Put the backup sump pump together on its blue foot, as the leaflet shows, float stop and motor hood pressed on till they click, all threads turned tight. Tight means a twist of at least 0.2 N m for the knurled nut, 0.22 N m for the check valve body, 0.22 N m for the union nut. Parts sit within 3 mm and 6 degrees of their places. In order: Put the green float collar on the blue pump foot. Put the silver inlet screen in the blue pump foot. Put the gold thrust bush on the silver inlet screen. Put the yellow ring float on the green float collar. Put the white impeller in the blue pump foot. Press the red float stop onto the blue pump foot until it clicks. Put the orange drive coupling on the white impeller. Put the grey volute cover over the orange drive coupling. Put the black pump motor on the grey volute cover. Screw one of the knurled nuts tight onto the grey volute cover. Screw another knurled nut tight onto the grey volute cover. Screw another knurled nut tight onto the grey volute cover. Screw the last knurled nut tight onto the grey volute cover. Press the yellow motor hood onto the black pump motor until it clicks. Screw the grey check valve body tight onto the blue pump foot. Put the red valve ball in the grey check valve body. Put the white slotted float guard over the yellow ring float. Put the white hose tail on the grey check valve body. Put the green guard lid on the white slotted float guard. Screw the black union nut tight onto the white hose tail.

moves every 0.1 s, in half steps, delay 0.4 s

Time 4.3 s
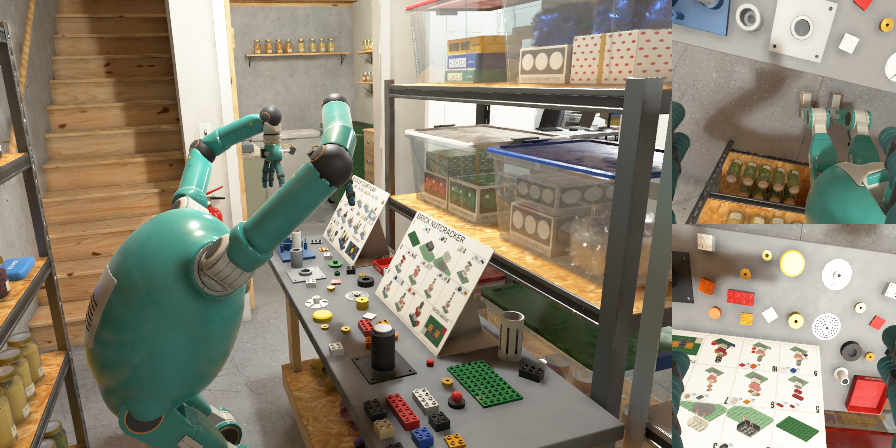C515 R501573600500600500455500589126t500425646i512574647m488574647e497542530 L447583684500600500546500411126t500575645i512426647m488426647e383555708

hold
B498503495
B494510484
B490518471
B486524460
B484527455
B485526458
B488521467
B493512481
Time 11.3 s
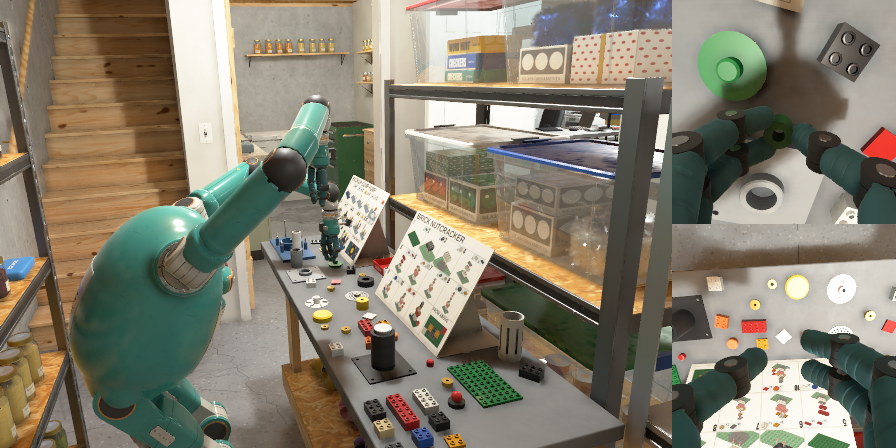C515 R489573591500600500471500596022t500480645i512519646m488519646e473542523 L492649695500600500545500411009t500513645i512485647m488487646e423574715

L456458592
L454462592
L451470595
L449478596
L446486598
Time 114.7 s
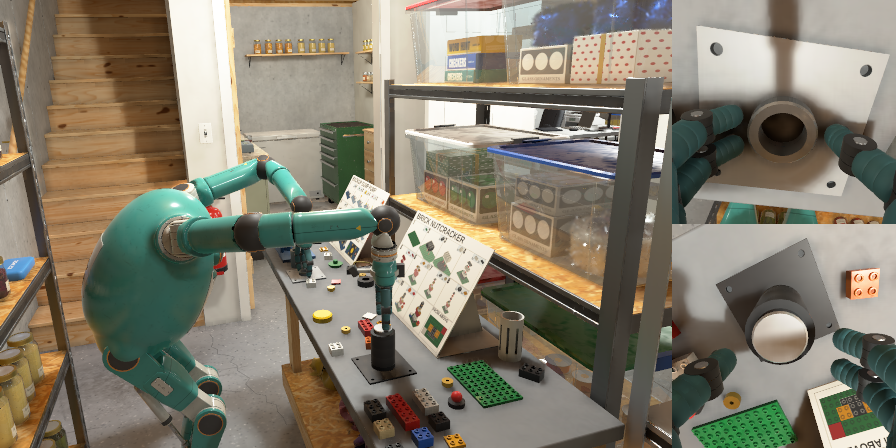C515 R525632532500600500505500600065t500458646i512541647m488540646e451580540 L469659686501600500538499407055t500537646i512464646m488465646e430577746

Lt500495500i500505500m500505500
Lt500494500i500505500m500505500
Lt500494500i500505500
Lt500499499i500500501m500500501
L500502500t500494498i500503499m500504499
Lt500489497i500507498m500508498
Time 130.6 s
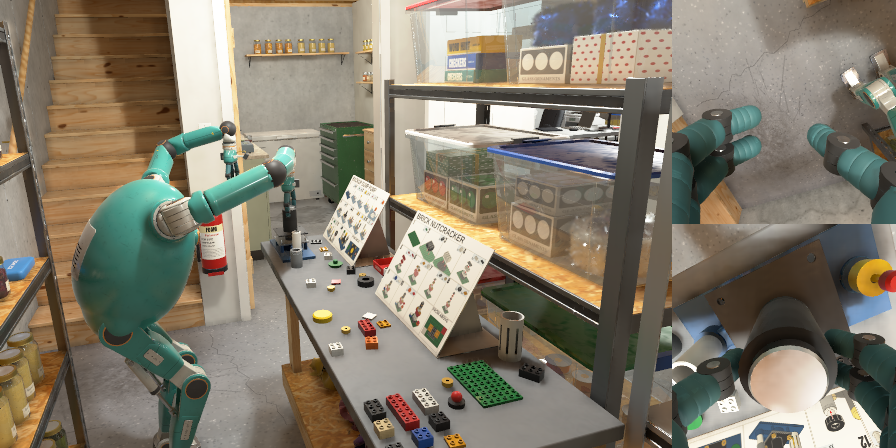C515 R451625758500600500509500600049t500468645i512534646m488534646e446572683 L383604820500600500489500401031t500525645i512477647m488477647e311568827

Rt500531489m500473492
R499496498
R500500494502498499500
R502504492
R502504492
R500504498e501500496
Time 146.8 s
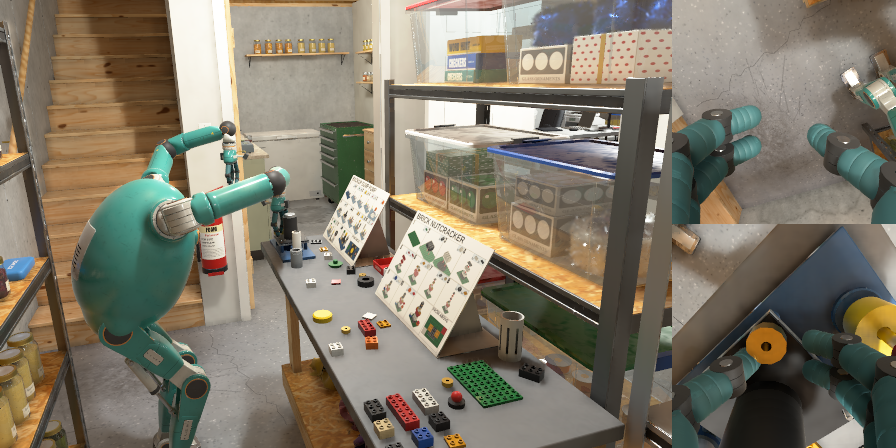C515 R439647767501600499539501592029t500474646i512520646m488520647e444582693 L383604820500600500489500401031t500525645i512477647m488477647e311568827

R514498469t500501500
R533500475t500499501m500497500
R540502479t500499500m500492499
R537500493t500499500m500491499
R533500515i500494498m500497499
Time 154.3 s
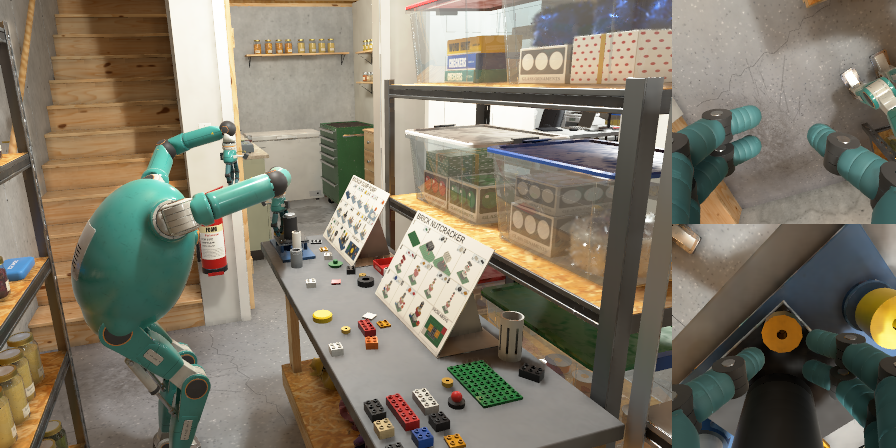C515 R441646765500600500539500592026t500478646i512522646m488520646e445582690 L383604820500600500489500401031t500525645i512477647m488477647e311568827

R469500484t500508498
R490500467t500504499
R514498469t500501500
R533500475t500499500
R540502479m500492498
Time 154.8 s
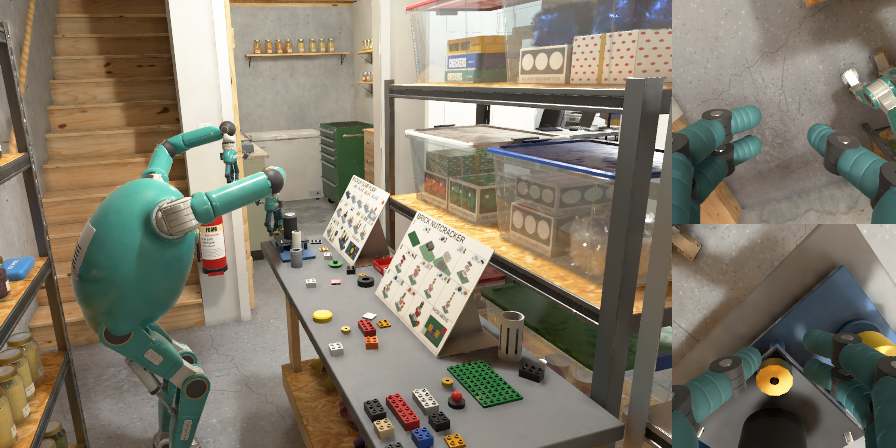C515 R432647768501600500539500592027t500477646i512521646m488521647e442581695 L382604820500600500489500401031t500525645i512477647m488477647e311567827

R537502493t500499500m500492498
R533502515i500494499m500496499
R513502532i500493499m500500501
R488500530i500497500m500501501
R470498521i500499500e484490521
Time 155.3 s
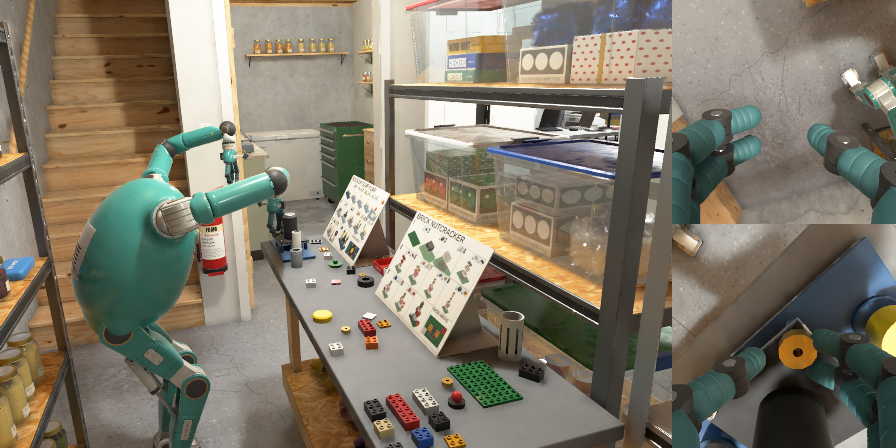C515 R438646762501600501538499592029t500479645i512527647m488522647e446581689 L382604820500600500489500401031t500525645i512477647m488477647e311567827

R456498520i500501500
R458500510t500506499
R469500484t500507499
R490500467
R514500469t500501500
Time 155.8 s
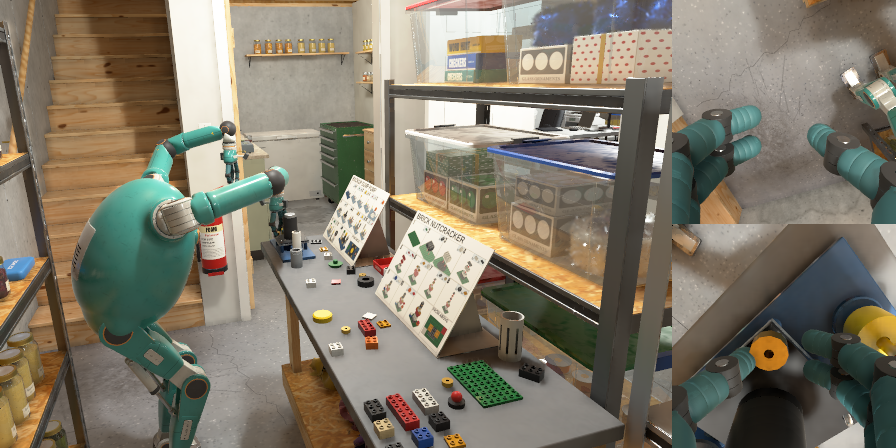C515 R437646767500600499539501592031t500472646i512520647m488521647e443582694 L383604820500600500489500401031t500525645i512477647m488477647e311567827

R533502475t500499500m500496499
R540502479m500492498
R539500493m500492498
R533500515i500494499m500497499
R513502532i500493499
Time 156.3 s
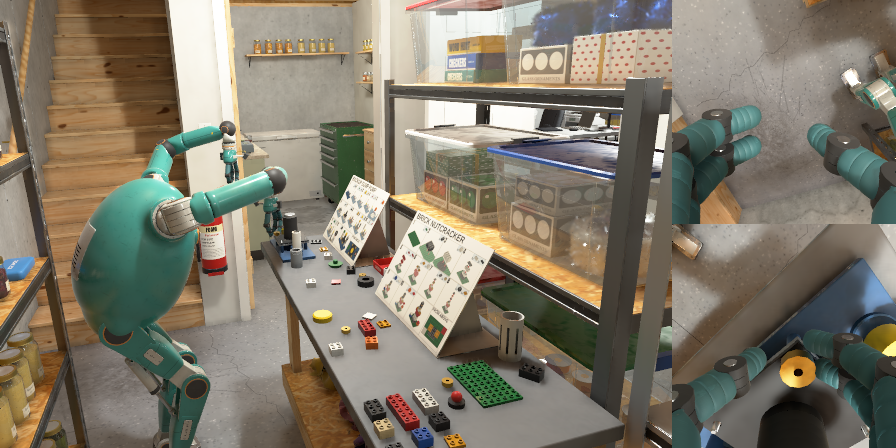C515 R434646764501600501538499592028t500479645i512521646m488528648e444580691 L382604820500600500489500401031t500525645i512477647m488477647e311567827

R486502531i500497500m500501500
R468500521i500499500
R456500520i500501500e485488519
R458500510t500506499e491488510
R471500484t500508498
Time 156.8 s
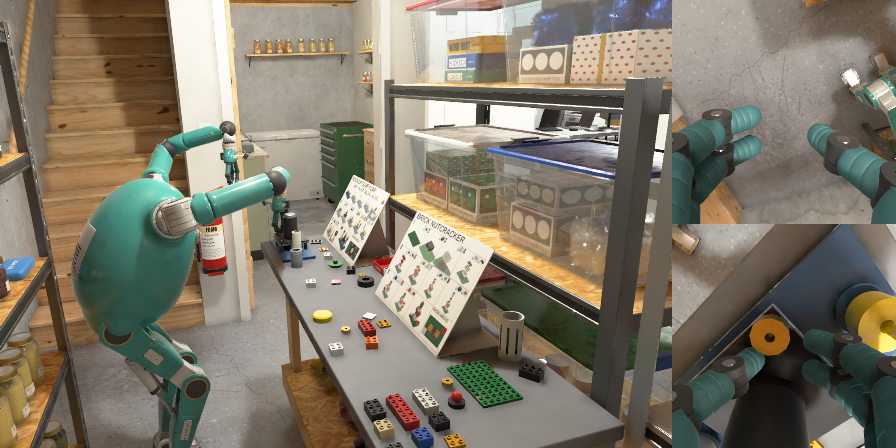C515 R440647766500600500539500592026t500477646i512520647m488520646e444582692 L383604820500600500489500401031t500525645i512477647m488477647e311567827

R490500465t500504499
R514498469t500501500
R533500475t500499500
R540502479m500492498
R539502493t500499500m500491498
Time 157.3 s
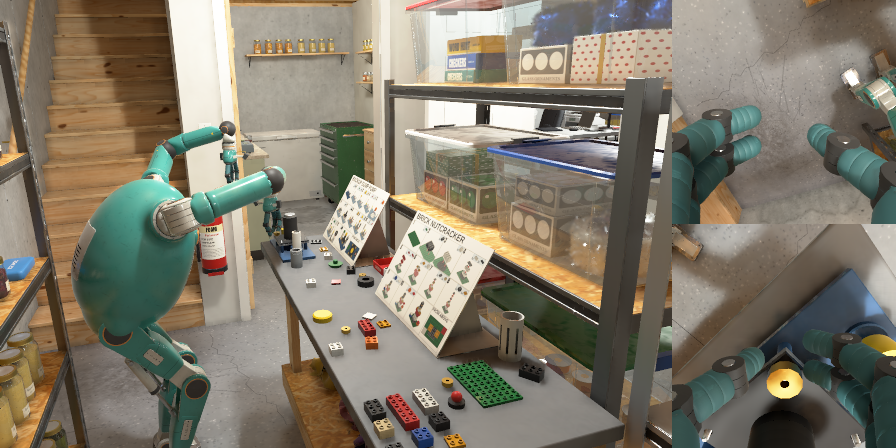C515 R431647766501600500539500592025t500479645i512521647m488521647e442580694 L382604820500600500489500401031t500525645i512477647m488477647e311568827

R533502517m500496499
R513502532i500493498m500500501
R486500530i500497499
R470500521i500499500m500501500
R458500520
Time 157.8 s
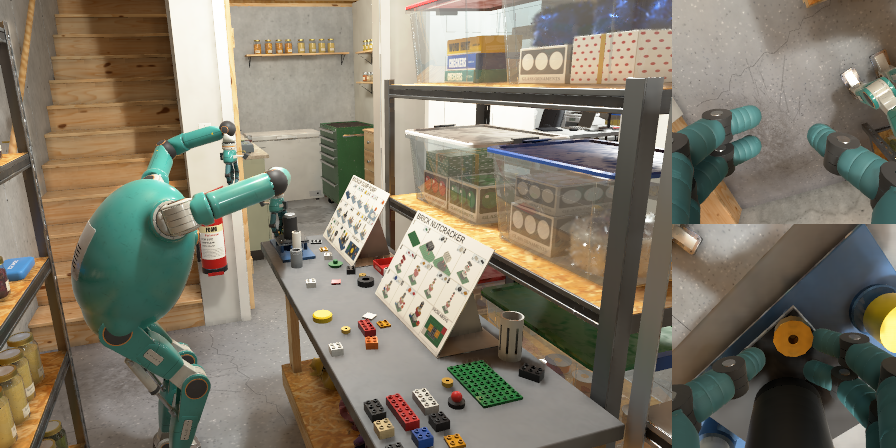C515 R440646763500600500539500592027t500478645i512524647m488520646e446581688 L383604820500600500489500401031t500525645i512477647m488477647e311568827

R458500510t500506499e491490510
R469500484t500508499e506486485
R490500467t500504499e515490473
R514500469t500501500e515494473
R533500475t500499500m500497500
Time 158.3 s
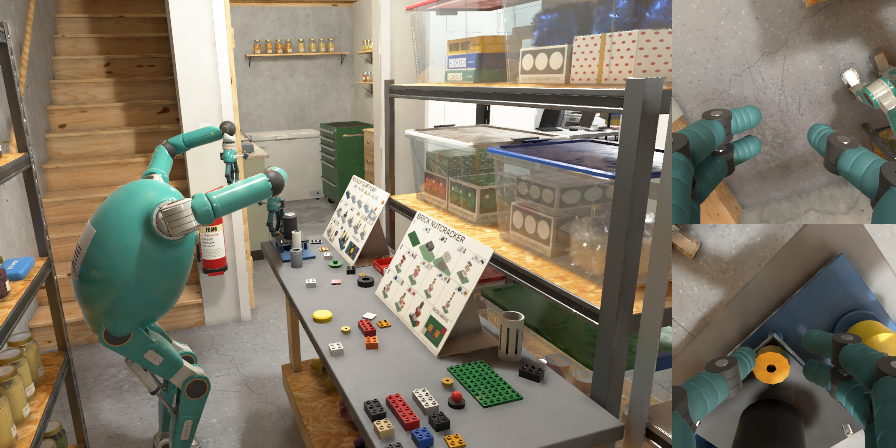C515 R434647768500600500539500592030t500474646i512521646m488520646e442582695 L383604820500600500489500401031t500525645i512477647m488477647e311568827

R540502479m500493499
R539502493i500499500m500492499
R535500515i500495499m500496499
R513500530i500494498m500499499
R486500530i500498499m500501500
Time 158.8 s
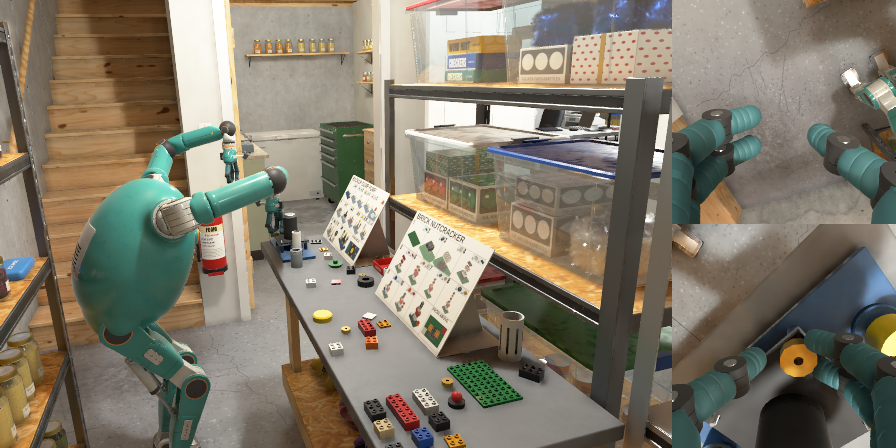C515 R435646763500600501538499592028t500479645i512524647m488525647e445580690 L382604820500600500489500401031t500525645i512477647m488477647e311567827

R467500523
R458500520
R458500510t500506499
R469500486t500508498
R488500466t500503499
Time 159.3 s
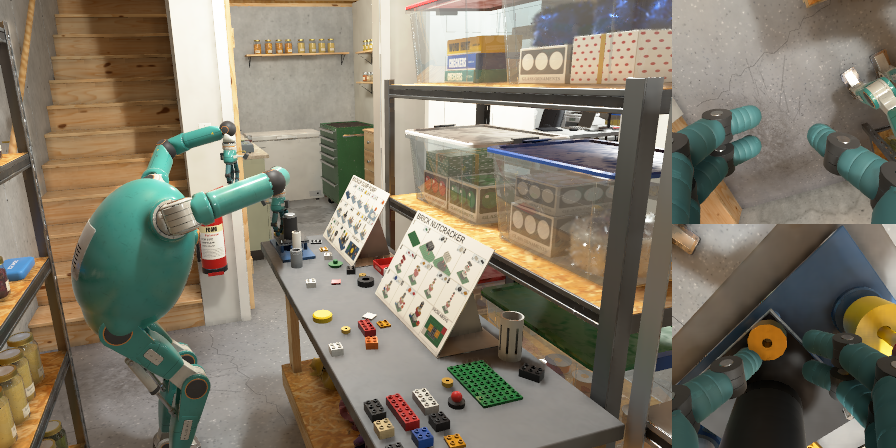C515 R439647767501600499539501592029t500474646i512521646m488520646e443582693 L383604820500600500489500401031t500525645i512477647m488477647e311567827

R514500469
R533500475t500499500e512494476
R540502479m500492498
R539500493m500492498
R542500513m500493499
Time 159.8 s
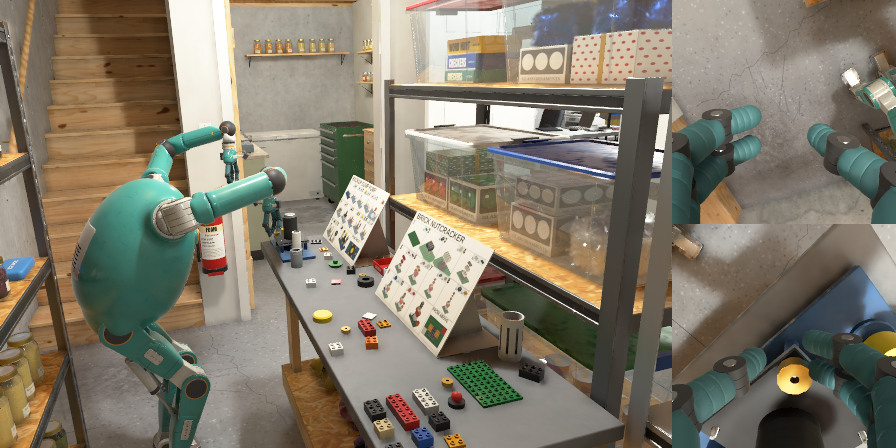C515 R432646765501600501538499592027t500479645i512521646m488526648e444581692 L382604820500600500489500401031t500525645i512477647m488477647e311568827

R524502527i500494499m500498500
R507500520i500498500m500501500
hold
Rm500502500
hold
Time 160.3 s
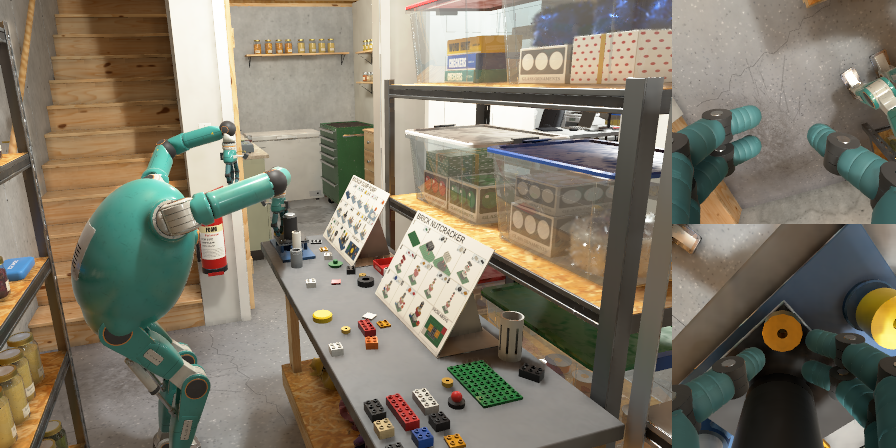C515 R441646764500600500539500592025t500478645i512522646m488519646e445581690 L383604820500600500489500401031t500525645i512477647m488477647e311568827

R493500504
R479500511
R465500516
R456500520t500502500
R453500513
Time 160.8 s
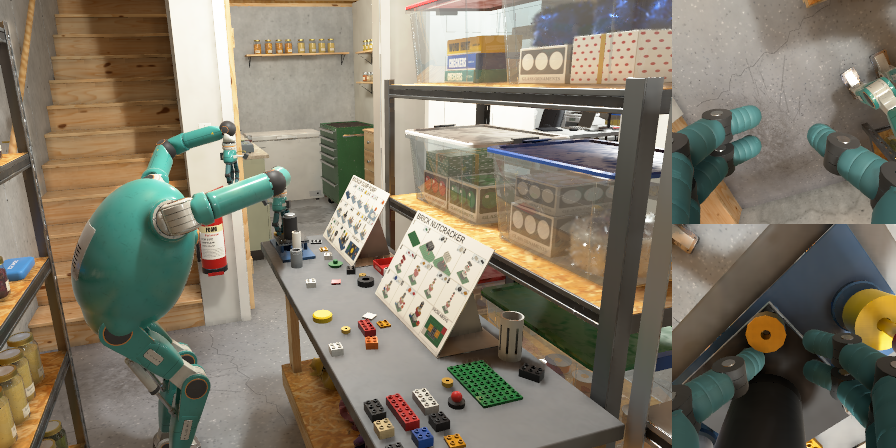C515 R441646766500600500539500592025t500478645i512521646m488521646e444582692 L383604820500600500489500401031t500525645i512477647m488477647e311568827

R469500486t500507499
R488500466e513484472
R514500469t500501500e516492471
R533500475t500499500e514502477
R540504479t500499500m500493499e514508477
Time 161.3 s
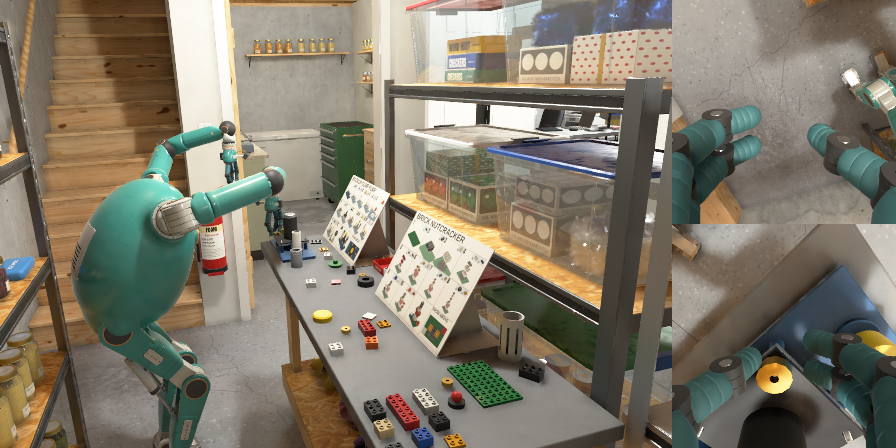C515 R432647768501600500538500592027t500477646i512521646m488521646e442582695 L382604820500600500489500401031t500525645i512477647m488477647e311568827

R539496493m500491499e503498495
R535504515m500496500
R513500532i500494499m500499500
R488498532m500501500
R474500514i500499500
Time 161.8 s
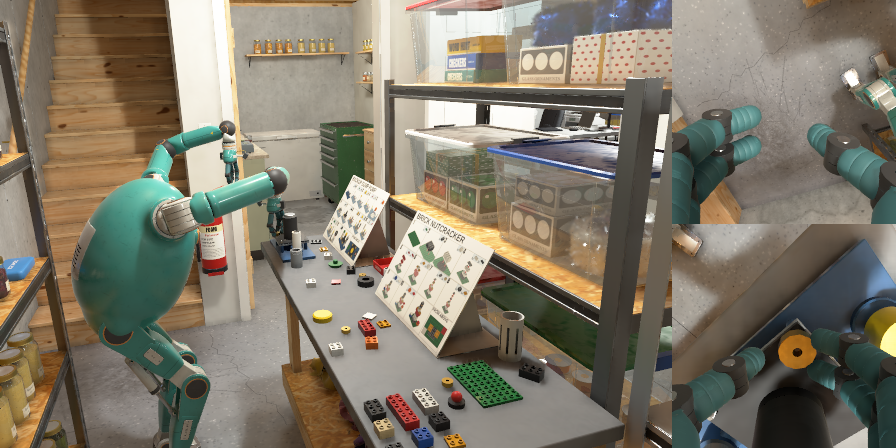C515 R438646762501600501538499592029t500478646i512527648m488522647e446580689 L382604820500600500489500401031t500525645i512477647m488477647e311567827

R472500495
R480500491502482500500t500505499i500501500
R493500494500444500500t500504499
R499500498500416500500t500501500e503506497
R500500498500406500500
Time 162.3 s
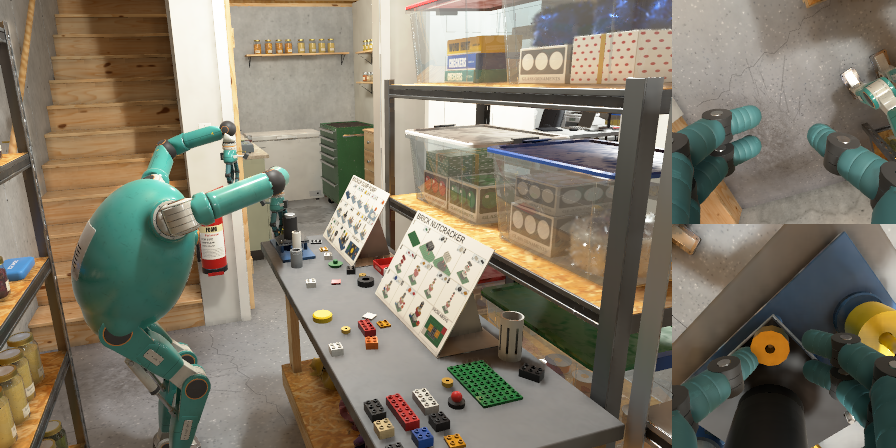C515 R438647766500600499539500592029t500474646i512520647m488521647e443582693 L383604820500600500489500401031t500525645i512477647m488477647e311568827

R502500500500422500500
R500504500500460500500
R500500500500490500500
hold
hold
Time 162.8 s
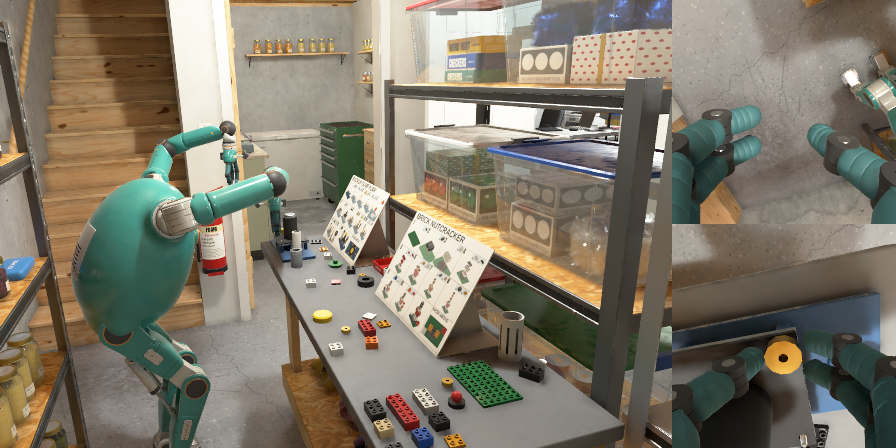C515 R436646765501600500478500597026t500478646i512521647m488521647e444582691 L383604820500600500489500401031t500525645i512477647m488477647e311567827

Rt500505500i500495500m500495500
hold
Rt500505500i500495500m500495500
Rt500500499i500495500m500495500
Ri500498500m500495500
Rt500502499m500499499
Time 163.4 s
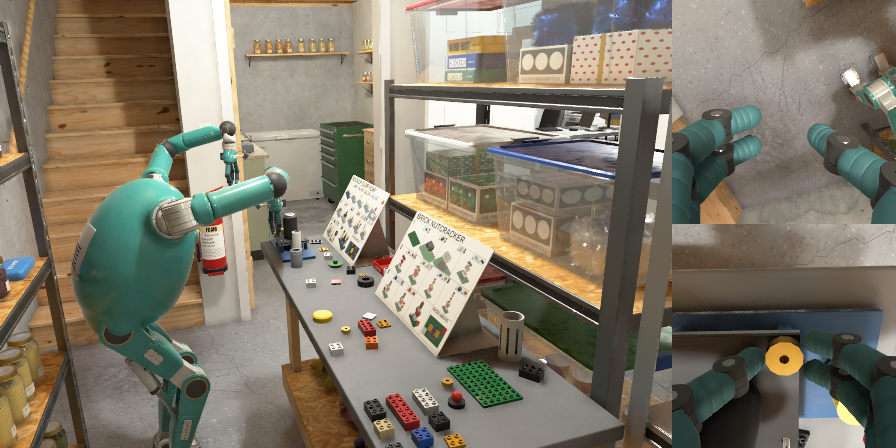C515 R436647765501600500468500595024t500479646i512520647m488520647e445584691 L383604820500600500489500401031t500525645i512477647m488477647e311567827

Rt500512496i500493497m500494497
Rt500522491i500486494m500487494
Rt500528487i500480491m500481492
Rm500481492
R500498502500520500500e498492500
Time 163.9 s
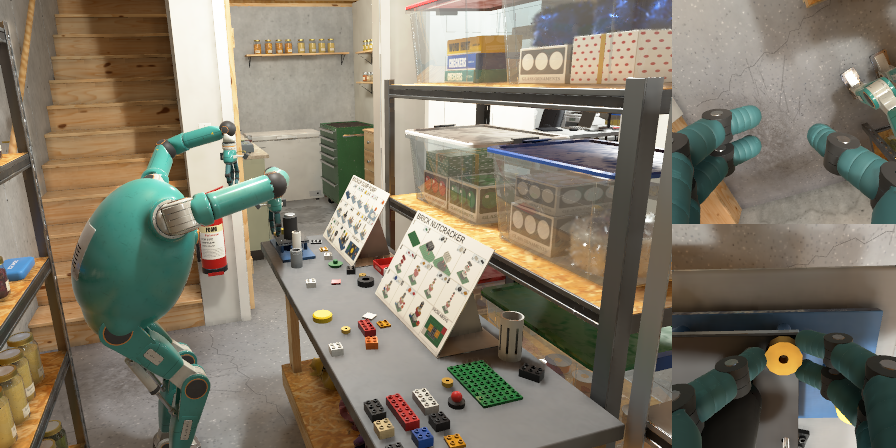C515 R436647765501600500468500595018t500480645i512516647m488515647e445584691 L383604820500600500489500401031t500525645i512477647m488477647e311567827

R500498502500562500500
R500498502500576500500
R500498502500546500500
hold
hold
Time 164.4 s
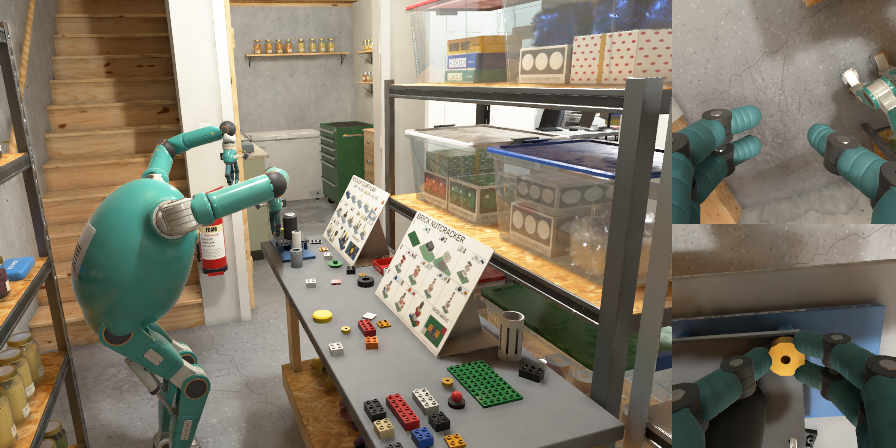C515 R436647765501600500480500598013t500483645i512514646m488514646e445583691 L383604820500600500489500401031t500525645i512477647m488477647e311568827

R501498502500516500500
R501498502500528500500e497492503
R500498502500522500500
hold
hold
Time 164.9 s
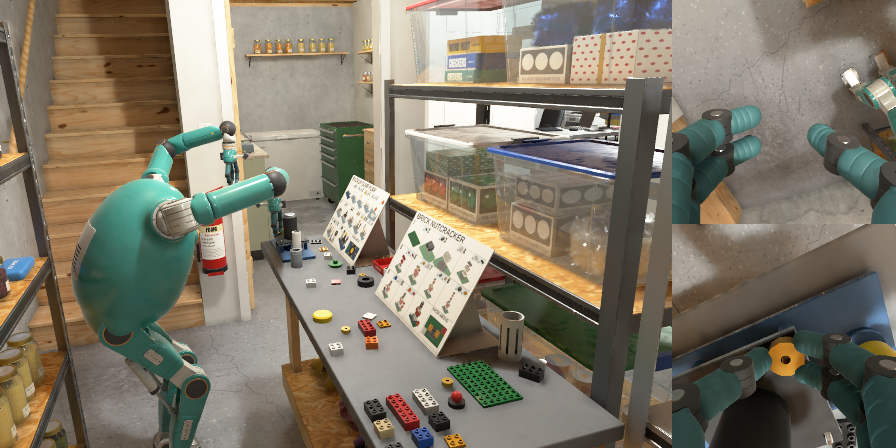C515 R436647765501600500509500600014t500483645i512514646m488514646e444582692 L383604820500600500489500401031t500525645i512477647m488477647e311568827

hold
R501498502500516500500
R501498502500530500500
R501498502500522498500
hold
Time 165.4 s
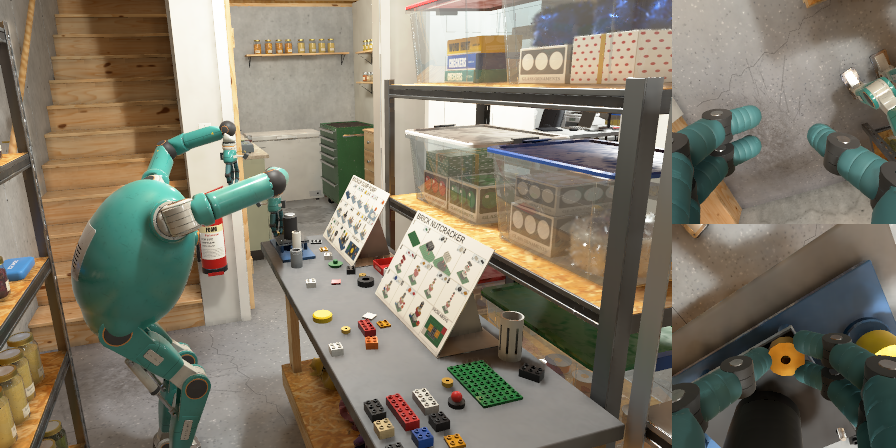C515 R436647765500600499520500598014t500483645i512514646m488514646e444582692 L383604820500600500489500401031t500525645i512477647m488477647e311568827

hold
Rt500519491i500486494m500485494
Rt500507497i500495498m500495498
Rt500499500i500501500m500501500
Rt500498500i500502500m500502500
Rt500498500i500504500m500503500
R500500500500502500500t500497500i500504500m500504500
Rt500495500i500508500m500507500
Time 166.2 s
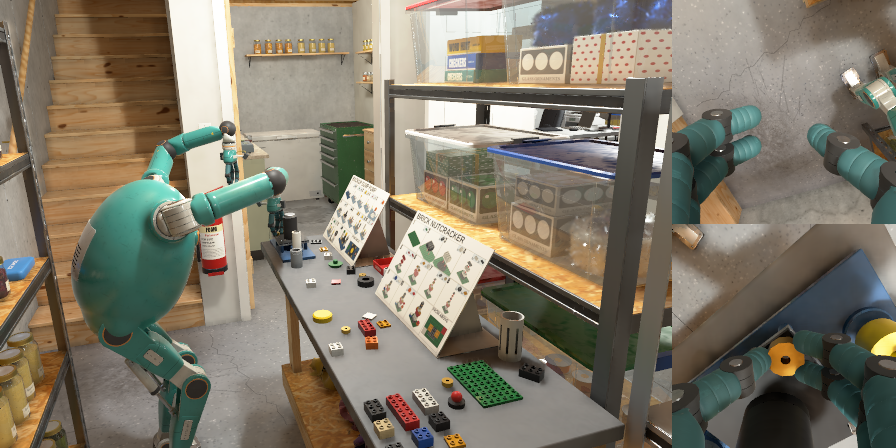C515 R436647765501600500532500595015t500482645i512514646m488514646e444581692 L383604820500600500489500401031t500525645i512477647m488477647e311568827

Rt500495500i500506500m500506500
Rt500498500
hold
R500498500m500501500
R495486497
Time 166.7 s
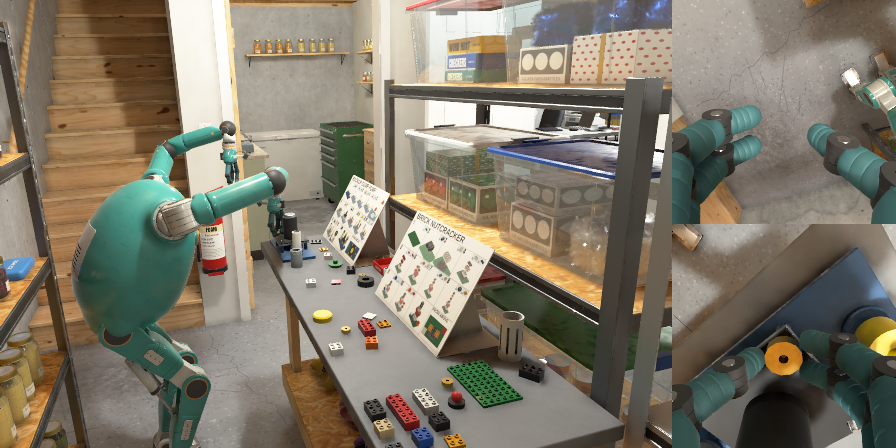C515 R436646765501600500534500594025t500477646i512520646m488519646e444581692 L383604820500600500489500401031t500525645i512477647m488477647e311568827

R486472490
R467460475
R451456457e506462467
R466462430e517462440
R494474408500500502500e527474418
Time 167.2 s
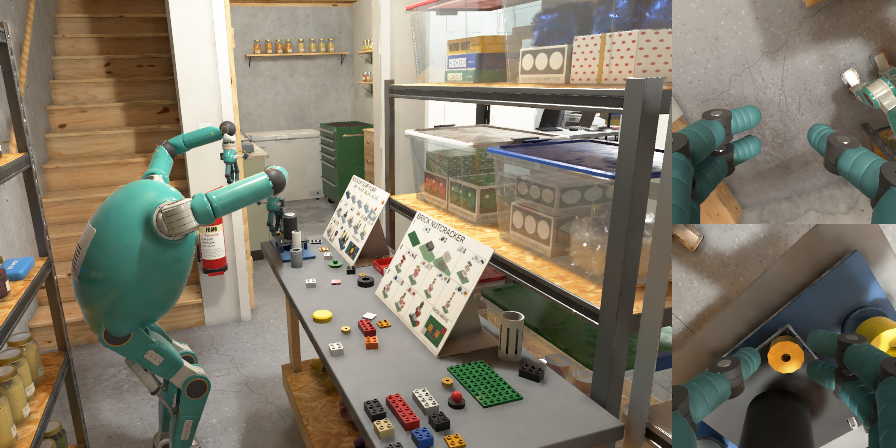C515 R435644765501600500534500594031t500475646i512524646m488523646e444580692 L383604820500600500489500401031t500525645i512477647m488477647e311568827

R522490398500498502500e530490405
R540498399500494502500e528500398
R548502401498492501500e522504396
R550502401498494501500e514504396
R547502403500494502500e506506394
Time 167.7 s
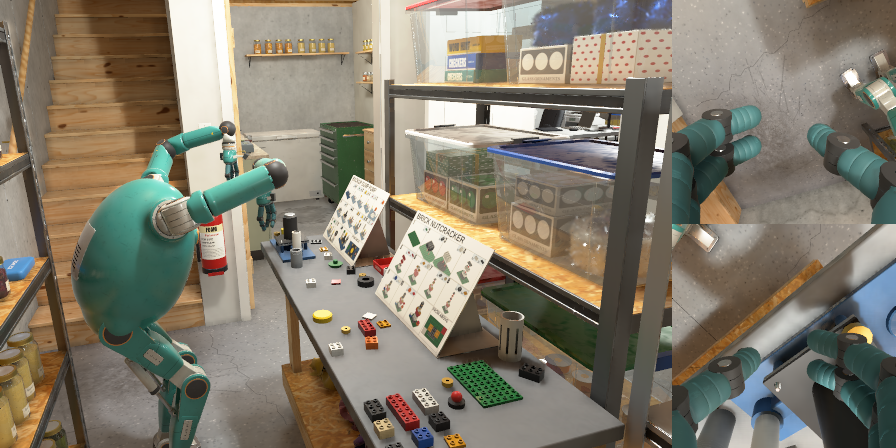C515 R429635748501600501533499594031t500475646i512524646m488523646e448572678 L383604820500600500489500401031t500525645i512477647m488477647e311568827

R549502403500492502500e497504396
R549502403500492500500
R547502403498494500500
R549502403498494500500
R549502405500494500500
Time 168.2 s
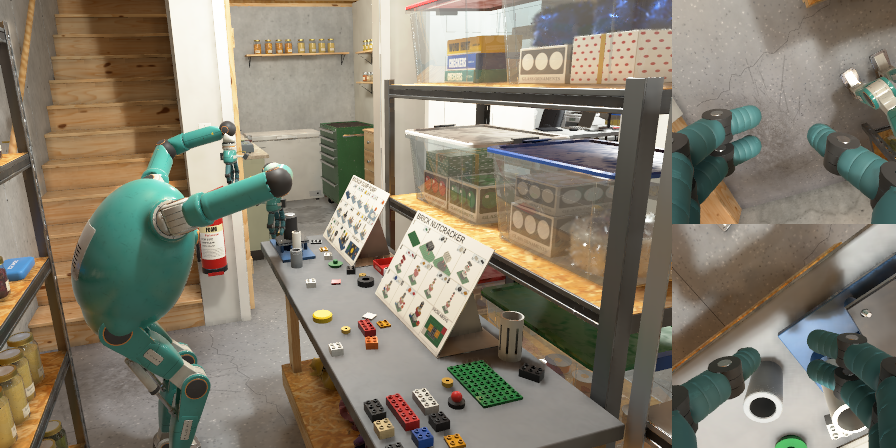C515 R442635720500600501527499596031t500475646i512524646m488523646e453573649 L383604820500600500489500401031t500525645i512477647m488477647e311568827

R549502403500492500500
R549502403500492500500
R549502403500494500500
R551504404500494500500
R551504404500494500500
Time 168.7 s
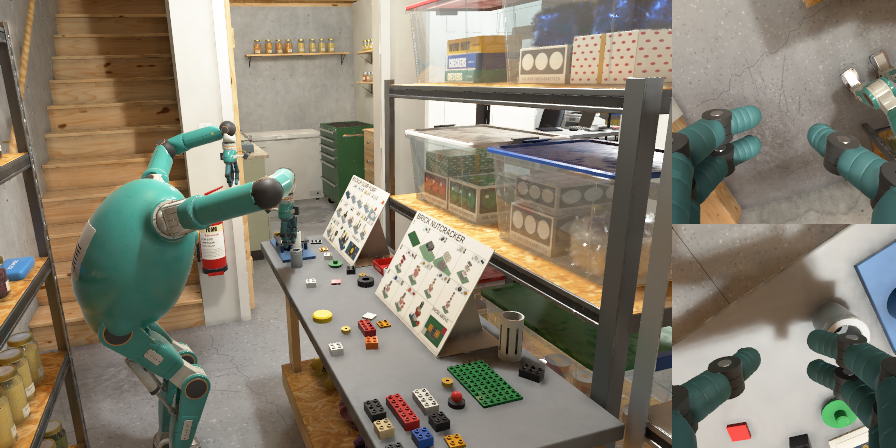C515 R456636694500600501521499598031t500475646i512524646m488523646e448575622 L383604820500600500489500401031t500525645i512477647m488477647e311568827

R551506404498494500500
R551510406498492500500
R551512406500492500500
R551512406500494500500
R553512406500494498500
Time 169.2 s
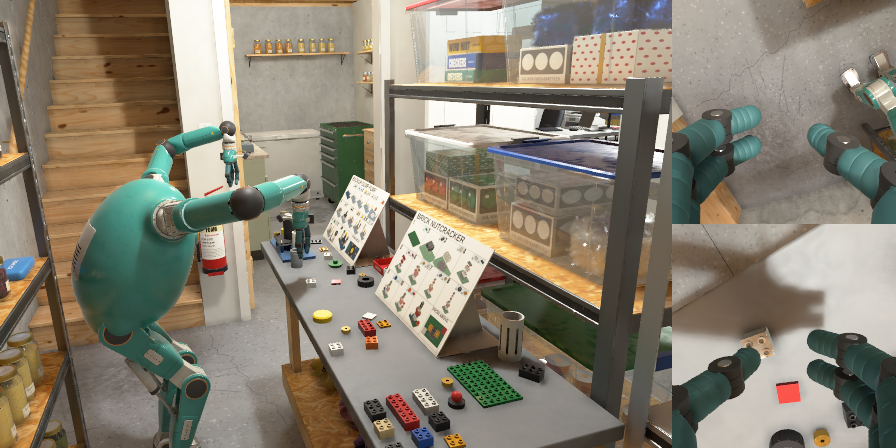C515 R470637667500600501515499599031t500475646i512524646m488523646e437577601 L383604820500600500489500401031t500525645i512477647m488477647e311568827

R553512406500492498500
R553512404498492500500
R553512404498494500500
R551512406499494498500
R551512404499494498500
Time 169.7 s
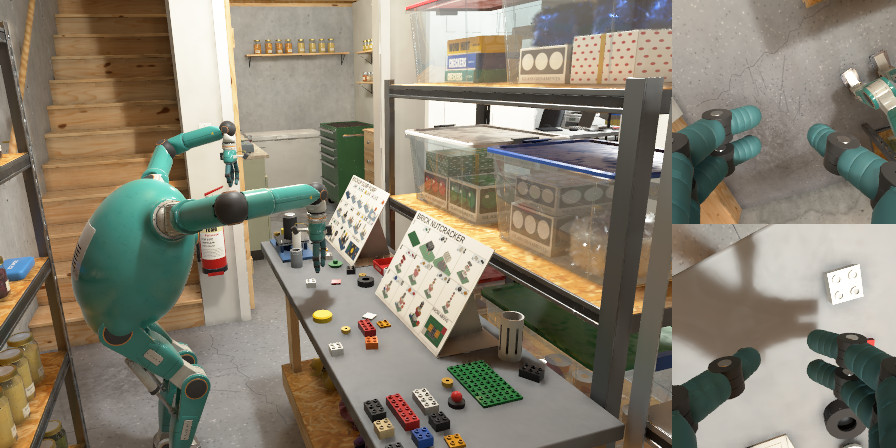C515 R484640641500600501508499600031t500475646i512524646m488523646e429578592 L383604820500600500489500401031t500525645i512477647m488477647e311568827

R551512404498492500500
R547514403500492500500
R538514400500494498500e517506513
R522516396499496498500e510502509
R510518397
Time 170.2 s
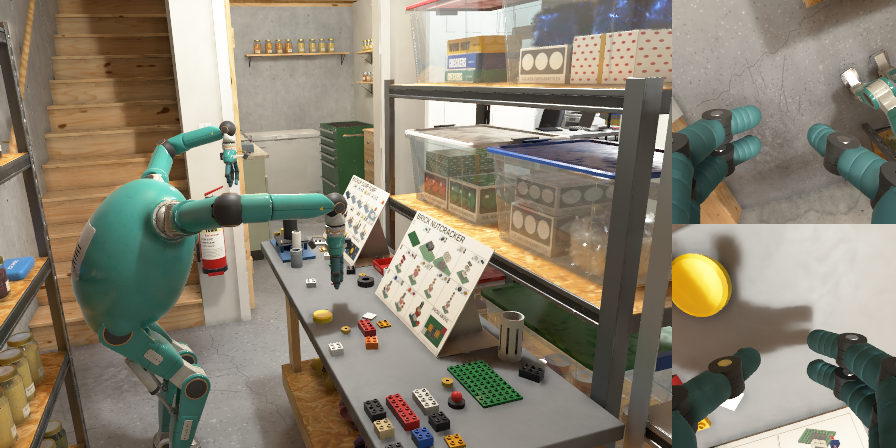C515 R499643614499600500502500600031t500475646i512524646m488523646e428579591 L383604820500600500489500401031t500525645i512477647m488477647e311568827

R497520406
R491516421
R489512444
R493508463
R497504481
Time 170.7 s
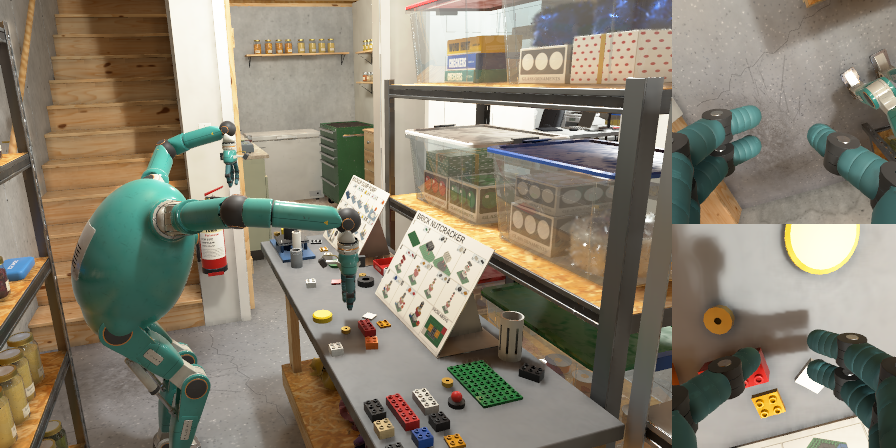C515 R505648587499600501498499600031t500475646i512524646m488523646e432581594 L383604820500600500489500401031t500525645i512477647m488477647e311568827

hold
hold
hold
R495508497
R491516494
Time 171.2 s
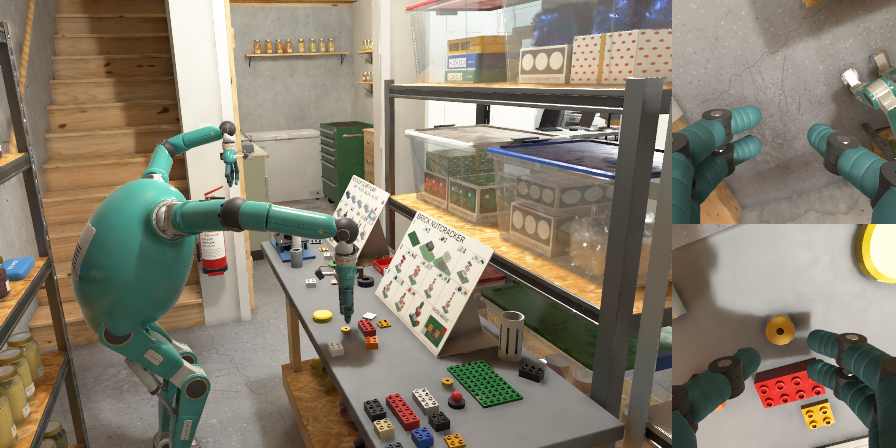C515 R503650576499600501498499600031t500475646i512524646m488523646e432583593 L383604820500600500489500401031t500525645i512477647m488477647e311568827

R493526494
R497534497499500498500
R498534500
R499528498
R500520500
R502512500
